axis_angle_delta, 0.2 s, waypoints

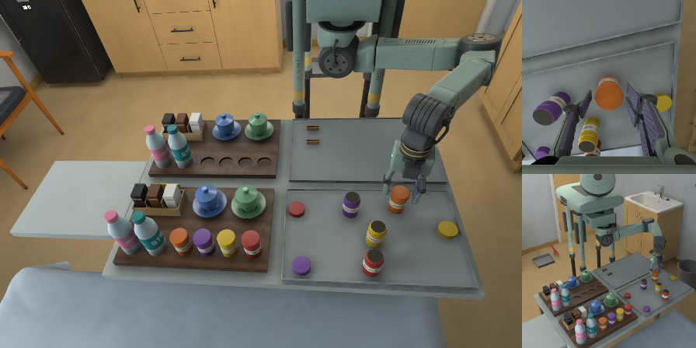R 627 177 83, 0 0 -100, 12 99 0, 57. Base. Camera 1206 -3 804, -63 -19 -76, -18 98 -10

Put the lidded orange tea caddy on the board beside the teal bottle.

position: 0.0 0.0 0.0; gripper: 2.8
base: 0.0 0.0 0.0
